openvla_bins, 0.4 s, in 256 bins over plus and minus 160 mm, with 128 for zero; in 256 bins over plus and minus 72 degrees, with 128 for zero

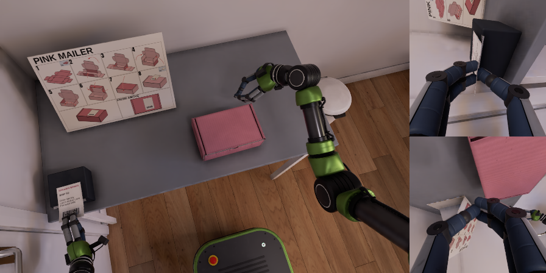R 122 -146 984, -70 41 58, 16 89 -43, 0, tips 0 -5 144, 12 4 146, -12 3 146. L -412 252 872, -43 -76 48, 4 52 85, 0, tips 0 6 144, 12 -7 146, -12 -6 146. Base. Camera 1770, 5 -35 -94

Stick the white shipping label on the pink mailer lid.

128 128 128 128 128 128 0 128 128 128 128 128 128 128 128 128 148 133 84 124 129 128 0 128 128 128 128 128 128 128 128 128 128 128 128
